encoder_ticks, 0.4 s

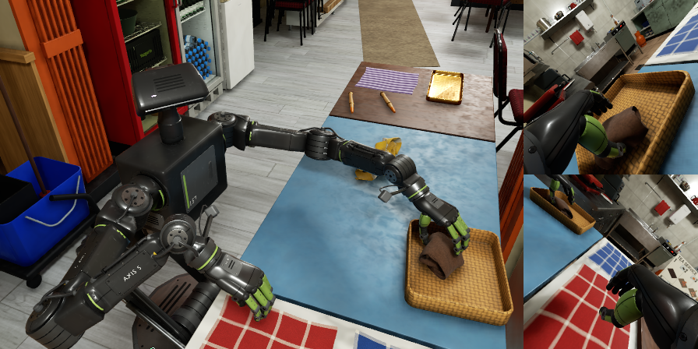R joints 63 76 -32 127 75 -82 37, 430 -300 935, 17 3 -99, 97 16 17, 34, tips 15 22 124, 21 71 125, 4 71 125, -12 72 121, -27 74 109. L joints 83 20 -66 51 62 -47 10, 755 123 866, 30 -10 -95, -89 33 -32, 72, tips 15 -3 124, 21 -90 125, 4 -91 125, -12 -91 122, -27 -89 109. Torso joints 232. Base. Camera 725 -786 1661, -39 72 -58, 89 46 -3
2761,2913,1687,3497,2905,1118,2466,34,15,22,124,21,71,125,4,71,125,-12,72,121,-27,74,109,2994,2276,1296,2632,2755,1512,2162,72,15,-3,124,21,-90,125,4,-91,125,-12,-91,122,-27,-89,109,232,0,0,2048

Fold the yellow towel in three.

2760,2912,1687,3498,2903,1120,2468,34,15,22,124,21,72,125,4,72,125,-12,72,121,-28,74,109,3043,2306,1318,2689,2810,1389,2128,72,15,-3,124,21,-90,125,4,-91,125,-13,-91,122,-28,-93,108,232,0,0,2048
